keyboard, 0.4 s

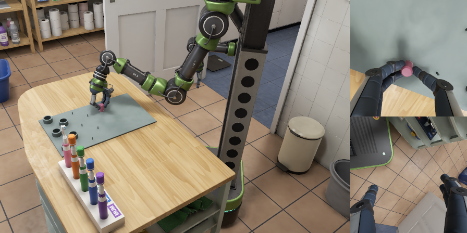R 140 1047 1795, -36 93 4, -92 -36 11, 126, tips 0 -75 146, 12 74 147, -12 74 147. L -292 946 1346, 3 100 4, -59 5 -81, 13, tips 0 15 144, 12 -15 146, -12 -16 146. Base. Camera 1806, 4 59 81, 100 -6 0

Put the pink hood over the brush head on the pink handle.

L> a1 r22 s10 x13 index 0 1 0
